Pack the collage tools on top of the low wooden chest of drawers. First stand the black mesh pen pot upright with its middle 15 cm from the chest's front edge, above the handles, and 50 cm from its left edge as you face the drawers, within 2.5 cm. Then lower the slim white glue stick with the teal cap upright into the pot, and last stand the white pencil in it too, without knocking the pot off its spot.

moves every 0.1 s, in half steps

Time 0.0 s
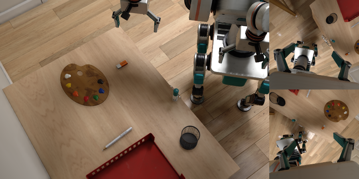C562 R492758461500600500402500520144e488718541 L590758414500600500402500520144e669718404

hold
R506508488498496499500
R517522471496488498495
R533542445493478496500
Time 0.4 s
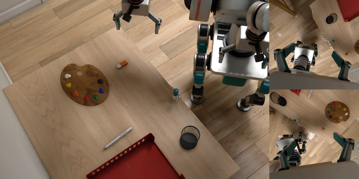C562 R494760458501600499401501516144e487719540 L590758414500600500402500520144e669718404

R545560424489470495493
R554570411487464495500
R558574404485462495496
R562574401483460494500
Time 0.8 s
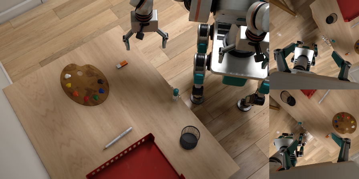C562 R503771443503600493400503496134e479725528 L590758414500600500402500520144e669718404

R562574401484460492500
R561576401482460491500
R561576398482460491495
R562576399482460491500
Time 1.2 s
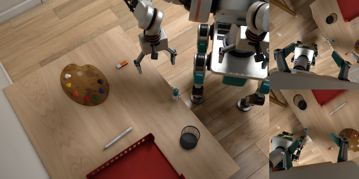C562 R513784427510599487404506473129e476727515 L590758414500600500402500520144e669718404

R562576399483460494497
R562576399483460494500
R561576398482460491497
R561576398482460491500
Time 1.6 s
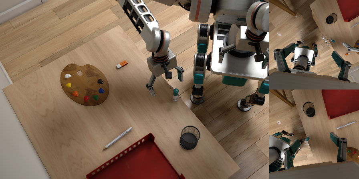C562 R523797410517597482413506451123e477724500 L590758414500600500402500520144e669718404

R560576400482460491497
R561576401483460494500
R561576401481460493500
R562574401483460494500
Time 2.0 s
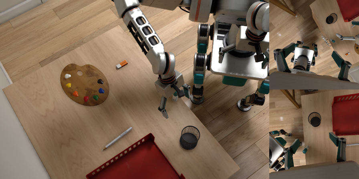C562 R533809394525595479427504432120e479725482 L590758414500600500402500520144e669718404

R559574402484462492496
R553564413485466495500e518544408
R543552430487472495500e514540429
R528534454488482496500
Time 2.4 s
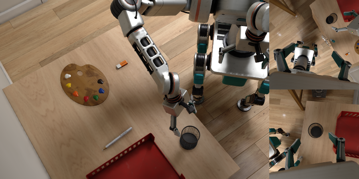C562 R542820380532592478441501419116e483730466 L590758414500600500402500520144e669718404

R514518476
R505506489496496498500
hold
hold
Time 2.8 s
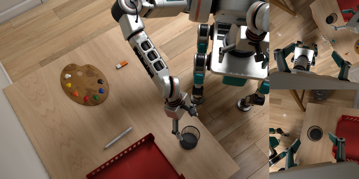C562 R543821378534591477444500417116e484732463 L590758414500600500402500520144e669718404

R500502500
R501506498
R505522496
R510546489500502500493
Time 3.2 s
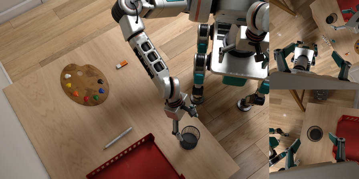C562 R543823378534591477444500417116e484733463 L590758414500600500402500520144e669718404

R517568484
R521576481500500500488
R522570482
R518554487498500499500
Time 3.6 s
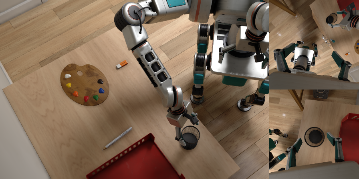C562 R547835375534591478444501417104e486737456 L590758414500600500402500520144e669718404

R513532493
R505516496
hold
hold
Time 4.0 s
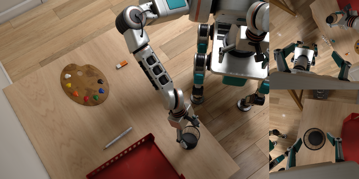C562 R548838374534591477443500418104e487738453 L590758414500600500402500520144e669718404

R500500500
R500500500500500500466
hold
hold
hold
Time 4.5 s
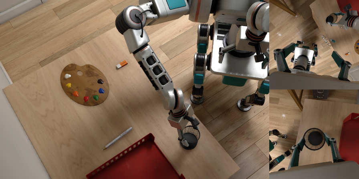C562 R547838374534591477443500418077e487738453 L590758414500600500402500520144e669718404

hold
hold
R500476500
R495454506500498500504e493486519
R476442526500492500500e477482545
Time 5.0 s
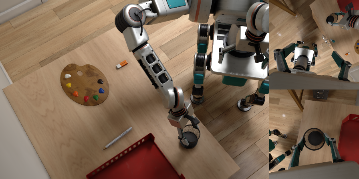C562 R547834374534591477444500417077e487737455 L590758414500600500402500520144e669718404

R454452555500484500500e461492568
R432474577500478500500e446510589
R421494590500474500500
R416502594502472501500
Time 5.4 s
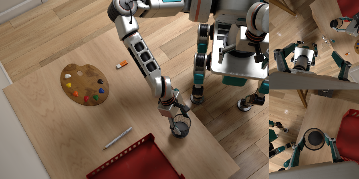C562 R536829387536591480454499411077e479738468 L590758414500600500402500520144e669718403

R414504598502472501500
R413506600503472499500
R413508600503472499500
R413508600502470501500e467548604
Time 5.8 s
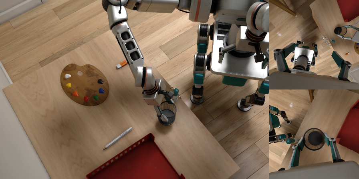C562 R521830403539591487469500405077e472743486 L590758414500600500402500520144e669718404

R414506598502470501500
R415506596502472501500
R420506592502474501500
R432506576502478501500
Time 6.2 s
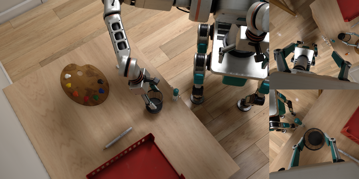C562 R508831419541591493484499401077e468753503 L590758414500600500402500520144e669718404

R449504560502482501500
R468504536502488501500
hold
hold
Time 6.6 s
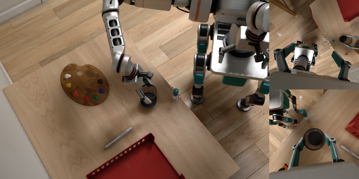C562 R503832425541591496491500400077e467759510 L590758414500600500402500520144e669718404

hold
hold
R497512501
R497524501
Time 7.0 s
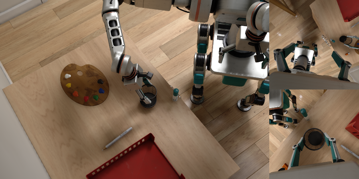C562 R502833425541591496491500400077e467759510 L590758414500600500402500520144e669718404

R497534501
R500534500500500500531
R500524500
R500512500
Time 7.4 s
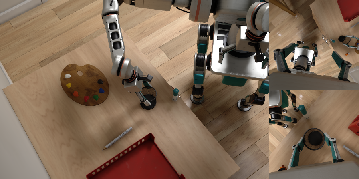C562 R502838425541591497491500400086e467758509 L590758414500600500402500520144e669718404

hold
hold
hold
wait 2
R500474500
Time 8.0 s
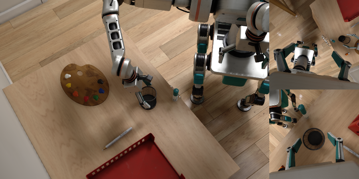C562 R502838425541591496491500400108e467759509 L590758414500600500402500520144e669718404

R504448500500500500493
R518416500500494504500
R540402505500488509477
R572414508499478515500e504456475
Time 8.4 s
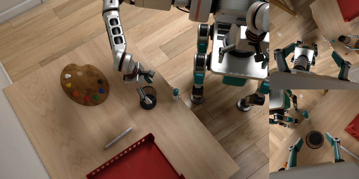C562 R505827425539592497494500400087e467757510 L590758414500600500402500520144e669718404

R600438511499468520482e507432454
R616464510500462522500e512418432
R618480511500462522490e520408421
R603490510499468520500
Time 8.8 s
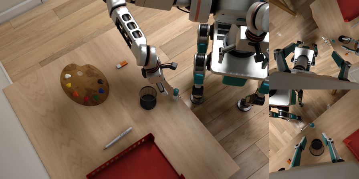C562 R522818427527596503513500401063e469745501 L590758414500600500402500520144e669718404

R580496509498474513500
R549500505499484506500
hold
hold
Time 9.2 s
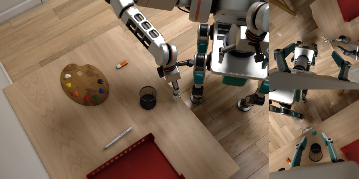C562 R533818428520598505524500403062e472736492 L590758414500600500402500520144e669718404

hold
hold
R502522501
R501544503500500500490
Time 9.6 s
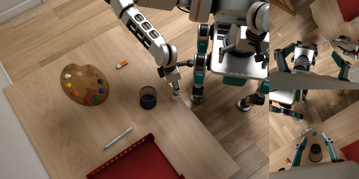C562 R533819428520598505524500403062e472736492 L590758414500600500402500520144e669718404

R504570505
R507580504498500499484
R512574504
R512560504
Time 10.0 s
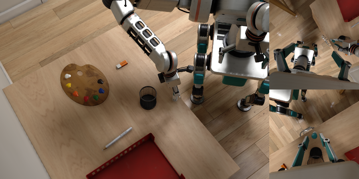C562 R534832429521598505525500403046e472739489 L590758414500600500402500520144e669718404

R507536504
hold
hold
hold
R500500500500500500470
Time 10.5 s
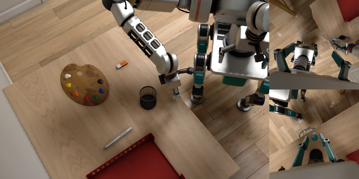C562 R535835429521598505524499403046e472741487 L590758414500600500402500520144e669718404

hold
hold
hold
hold
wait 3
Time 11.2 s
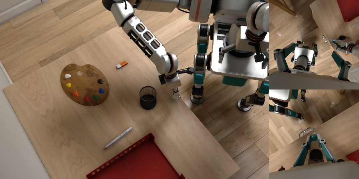C562 R535835429521598505525499403024e472741487 L590758414500600500402500520144e669718404

R500478500
R500452500e498494517
R496424498500502500500
R487406498500504500500
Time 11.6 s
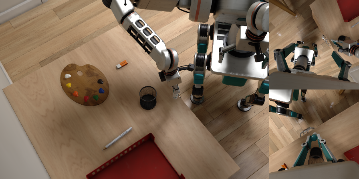C562 R534827429521598504524499403024e472740490 L590757414500600500402500520144e669718404

R466400496502510501500
R444400496502516501500
R419414492502524501500
R401430492500530500500
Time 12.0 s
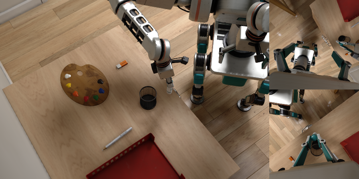C562 R525811428521598502514499401024e471739499 L590758414500600500402500520144e669718404

R388452490502534501500e488540554
R386472489502534501500
R402488490502530501500
R423496492501524503500
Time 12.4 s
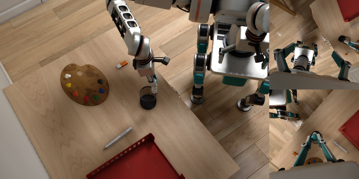C562 R507806426522598499496499400024e469746507 L590758414500600500402500520144e669718403

R453498496
R476502499501508503500
R491502500
hold
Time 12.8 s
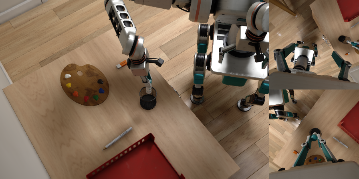C562 R503806426521598498491500400024e469748509 L590758414500600500402500520144e669718404

hold
hold
R501526498
R503554499500498500500
R502584501
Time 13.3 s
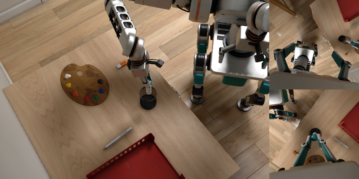C562 R503809426521598498491500400024e468749509 L590758414500600500402500520144e669718404

R502598501
R502604501498500499500
R502600501
R500584500
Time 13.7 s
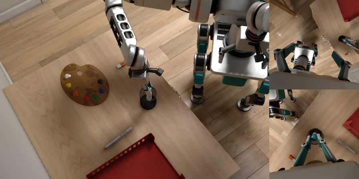C562 R503826426521598498491500400024e468753508 L590758414500600500402500520144e669718404

R500562500498500499510
R500536500500500500509
hold
hold
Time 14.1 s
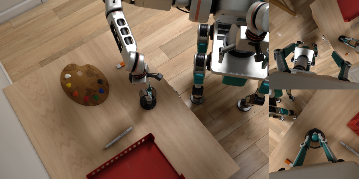C562 R503834426521598498492500400033e468754507 L590758414500600500402500520144e669718404

hold
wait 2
R500474500
R496448494499498502503
R482430473495486509500e506462480
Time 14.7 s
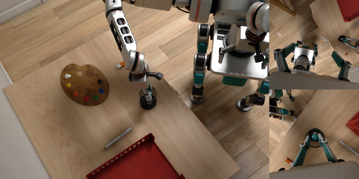C562 R503831426521598498492500400034e468753508 L590758414500600500402500520144e669718404

R465434446494470520507e512430450
R449466420492454529500
R437504403491444536504
R433536394489440539500
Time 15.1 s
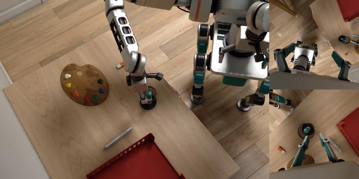C562 R496824415508600497514496401045e470741497 L590758414500600500402500520144e669718404

R431550393487438538504
R434556397487440538500
R437556403488444537500
R446548416489454530500
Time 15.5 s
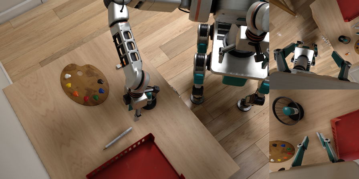C562 R485832397488599491547497412049e475736480 L590758414500600500402500520144e669718404

R458538436491464522500
R475522460493478514500
hold
hold
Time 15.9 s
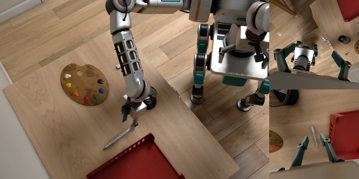C562 R479837389480597485561500421049e477736473 L590758414500600500402500520144e669718404

R498502499
hold
hold
hold
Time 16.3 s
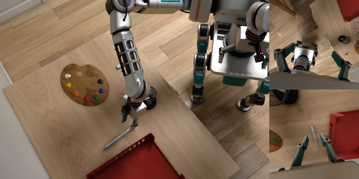C562 R479837389480597484561500421049e477737473 L590758414500600500402500520144e669718404

R492520498500500500492
R482542495500498500484e496524489
R475568492e496538482
R474580489500498500489e497544474
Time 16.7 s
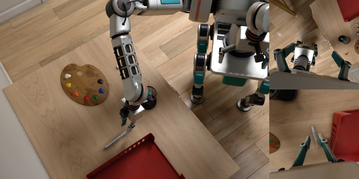C562 R476845388480597484562500422031e477740472 L590758414500600500402500520144e669718404

R479574489e500540473
R484562492e502534474
R492538494
R497518496
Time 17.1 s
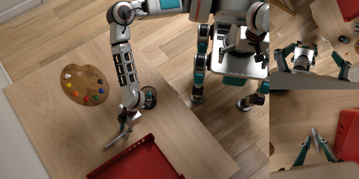C562 R474855387480597484562500422030e477745467 L590758414500600500402500520144e669718404

hold
hold
hold
R500500500500500500470
hold
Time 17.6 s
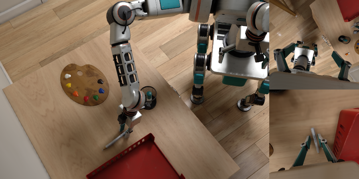C562 R474855386480597484562500422030e477746467 L590758414500600500402500520144e669718404

hold
hold
hold
hold
R500476500
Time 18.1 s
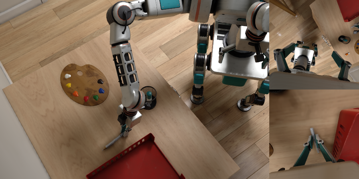C562 R474854386480597484562500422012e477746467 L590758414500600500402500520144e669718404

R501448503501502498500
R504414513505506487500
R512398529510512471500
R520396544515518454500
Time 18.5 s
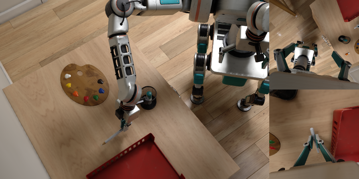C562 R475841389488598487559496419012e476741472 L590758414500600500402500520144e669718404

R526402554518522442500
R531406558519524436500e482504549
R533404559520524434500e485510542
R533404559521524432500
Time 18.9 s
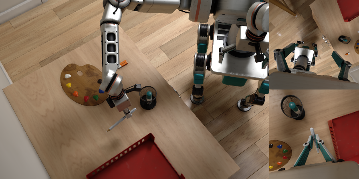C562 R479825399522598496544487411012e473741482 L590758414500600500402500520144e669718404

R531404558521524432500
R531406558521524432500
R530410560521524432500
R530414560521526432500
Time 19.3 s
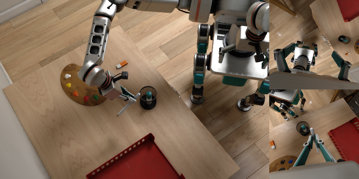C562 R485809409557582501525484404012e471742487 L590758414500600500402500520144e669718404

R530420560521526432500
R528430559521524432500
R526438558521524432500
R526454556520524434500
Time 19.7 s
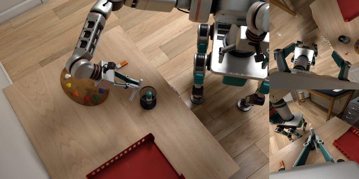C562 R489798418583555498505490401012e469747494 L590758414500600500402500520144e669718404

R525470553518522438500
R521488547516518447500
R516500535512514459500
R510504521508510475500
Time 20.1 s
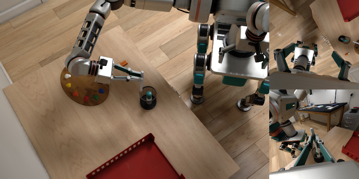C562 R493796426595529492492499400012e467756503 L590758414500600500402500520144e669718403

hold
hold
hold
hold
R501524503500498500500
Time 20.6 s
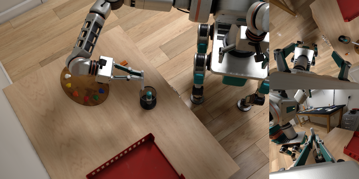C562 R493796426596526491491500400012e467758505 L590758414500600500402500520144e669718404

R501546503
R501572503
R498586499499500497500
R494592499499502493500e500516446
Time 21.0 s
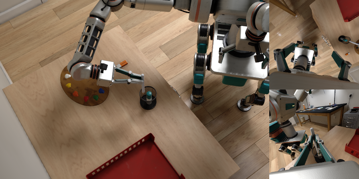C562 R493806427596525492492500400012e467758501 L590758414500600500402500520144e669718404

R491592500499502488500
R487582500499502484500
R487566500500500482500
R487550500499500484500
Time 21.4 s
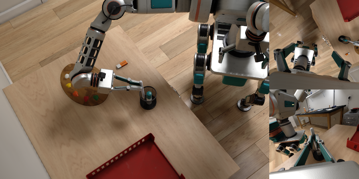C562 R491820427598517491491501400012e468762489 L590758414500600500402500520144e669718404

R489540499500500487500
R494526499
hold
hold
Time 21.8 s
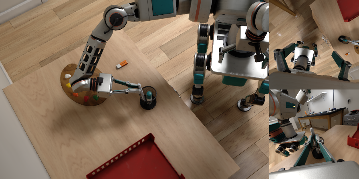C562 R490825427599511491491501400012e470767483 L590758414500600500402500520144e669718404

hold
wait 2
R500500500500500500534
hold
hold
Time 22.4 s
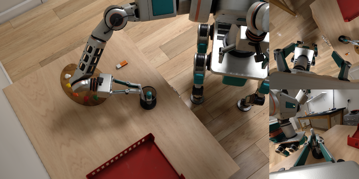C562 R490825427599511491491501400023e470767483 L590758414500600500402500520144e669718404

hold
hold
hold
R486496502
R462488503500504504500
